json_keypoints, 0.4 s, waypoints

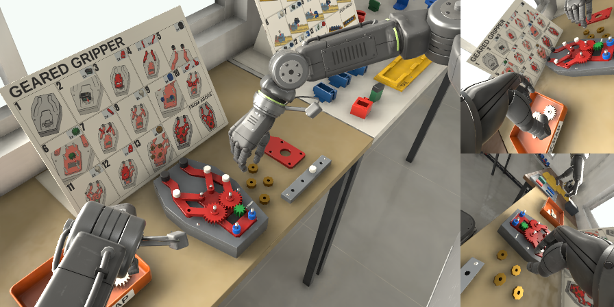R 495 -168 85, 1 0 -100, 19 98 0, 11, tips 12 22 104, 12 56 106, 5 37 62, -8 34 56, -18 33 49. L 517 129 137, 0 0 -100, -80 61 0, 32, tips 13 -9 92, 13 -70 92, 5 -37 62, -8 -34 56, -18 -32 50. Base. Camera 200 316 701, 40 -56 -72, -80 -59 1
{"right": {"points": [494.8, -167.6, 205.5, 492.4, -183.4, 85.5, 498.4, -152.5, 85.4], "thumb": [12.3, 22.4, 104.5], "index": [12.4, 56.3, 105.5], "middle": [5.3, 36.6, 62.4], "ring": [-8.3, 33.8, 55.6], "little": [-18.2, 33.1, 49.4]}, "left": {"points": [516.4, 128.4, 257.3, 496.0, 144.8, 137.3, 537.5, 113.1, 137.3], "thumb": [13.0, -8.6, 91.5], "index": [12.7, -70.1, 91.9], "middle": [5.1, -36.6, 62.3], "ring": [-8.5, -33.6, 55.5], "little": [-17.9, -32.4, 49.5]}, "base": [0.0, 0.0, 0.000]}

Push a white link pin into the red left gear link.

{"right": {"points": [411.6, -279.6, 178.7, 407.8, -295.2, 58.8, 414.1, -264.1, 58.7], "thumb": [12.6, 22.7, 104.7], "index": [12.3, 55.8, 105.5], "middle": [5.3, 36.6, 62.5], "ring": [-8.3, 33.8, 55.8], "little": [-18.0, 33.1, 49.5]}, "left": {"points": [516.5, 127.7, 257.1, 496.5, 143.9, 137.2, 537.1, 113.0, 137.1], "thumb": [13.0, -9.0, 91.6], "index": [12.6, -70.0, 91.9], "middle": [5.1, -36.6, 62.4], "ring": [-8.5, -33.6, 55.7], "little": [-17.6, -32.4, 49.5]}, "base": [0.1, -0.1, 0.000]}
